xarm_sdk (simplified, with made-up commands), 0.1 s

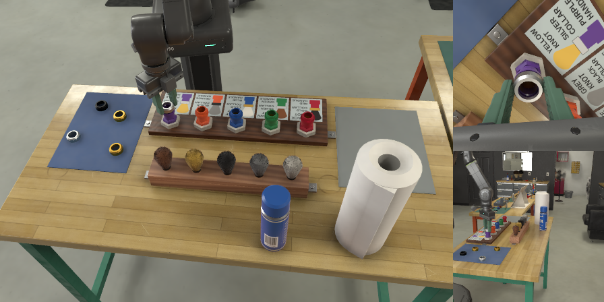R 444 -68 852, 0 0 -100, -66 75 0, 35. Camera 1212 88 1566, -64 -1 -77, 6 100 -6
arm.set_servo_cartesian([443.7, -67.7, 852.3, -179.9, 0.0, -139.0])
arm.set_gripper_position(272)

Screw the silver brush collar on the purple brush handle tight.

arm.set_servo_cartesian([443.5, -67.9, 852.0, -179.9, 0.0, -164.0])
arm.set_gripper_position(350)
